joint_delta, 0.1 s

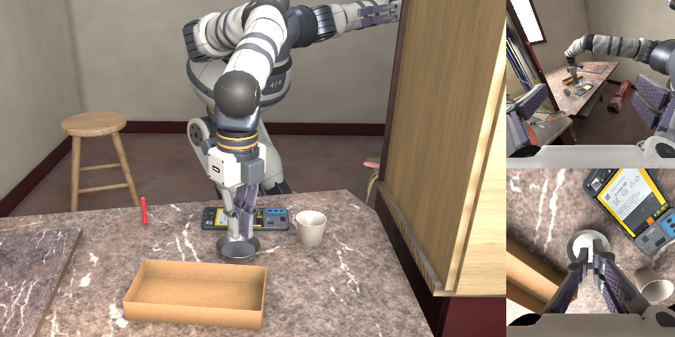R joints 136 10 -58 61 55 -72 -57, 476 -505 44, 0 0 -100, 5 100 0, 6. L joints 141 73 78 120 0 -48 94, 348 88 327, -5 -100 -7, -99 6 -16, 120. Torso joints 345. Camera 972 -960 461, -65 64 -42, 70 71 1

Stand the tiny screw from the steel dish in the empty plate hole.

R484508503477504501531502 L500500500500501499499500
